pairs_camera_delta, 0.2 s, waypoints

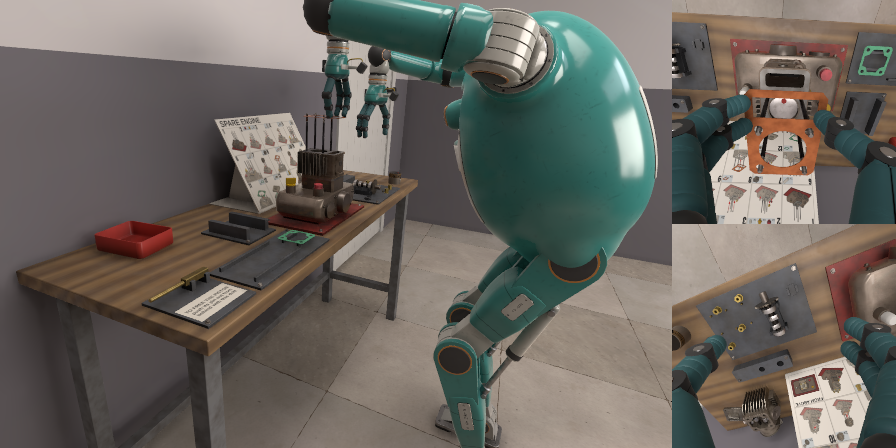R 126 -305 1335, -4 94 33, -68 22 -70, 103, tips 0 -61 146, 12 59 147, -12 60 147. L -3 -311 1119, -5 94 34, -43 28 -86, 55, tips 0 35 145, 12 -37 146, -12 -36 147. Base. Camera 1063, 4 -94 -33

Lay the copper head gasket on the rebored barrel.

R: position x=+0 y=+0 z=+0 grip=+1 index index_x=+0 index_y=+0 index_z=+0 middle middle_x=+0 middle_y=+0 middle_z=+0 | L: position x=-1 y=+23 z=+9 rotation rx=+0.6 ry=-0.3 rz=+0.8 grip=-15 thumb thumb_x=+0 thumb_y=-6 thumb_z=-2 index index_x=+0 index_y=+4 index_z=+0 middle middle_x=+0 middle_y=+7 middle_z=-1 | base forward=+0 left=+0 turn_left=+0.0
